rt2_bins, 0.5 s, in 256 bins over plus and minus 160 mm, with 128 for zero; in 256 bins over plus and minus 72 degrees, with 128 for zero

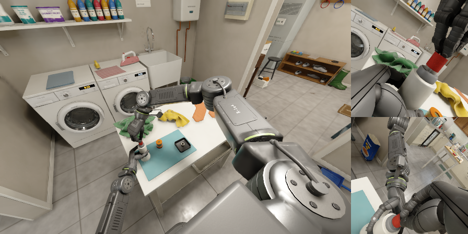R 516 -95 172, 0 0 -100, -37 93 0, 0, tips 12 35 105, 19 43 104, 5 41 104, -8 34 50, -17 33 45. L 518 -104 78, 21 -94 -25, -98 -22 -2, 25, tips 13 -19 104, 20 -55 105, 6 -59 105, -9 -36 47, -18 -35 43. Base. Head -33 43. Camera 120 -46 662, 61 -39 -69, -54 -84 0

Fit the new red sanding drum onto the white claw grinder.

0 128 128 142 128 128 128 255 128 128 128 128 128 128 128 128 128 128 129 127 128 129 128 128 128 128 128 128 128 223 128 128 128 128 128 128 128 128 128 128 128 128 128 128 128 128 128 128 128 128
